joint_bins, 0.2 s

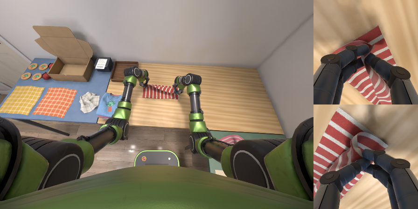R joints -2 11 95 26 -70 145, 596 -151 63, 3 7 -100, -81 -59 -7, 0, tips 0 -1 142, 12 3 146, -12 -1 144. L joints -8 22 79 26 -62 143, 666 90 57, 8 -7 -99, 76 -64 11, 0, tips 0 2 145, 12 -3 146, -12 -3 147. Torso joints 643. Base. Head 0 63. Camera 98 0 829, 45 0 -89, 0 -100 0

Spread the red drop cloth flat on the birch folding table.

129 123 143 129 124 129 0 128 128 128 128 128 128 128 128 128 127 121 148 126 117 134 0 128 128 128 128 128 128 128 128 128 128 128 128 128 128 128
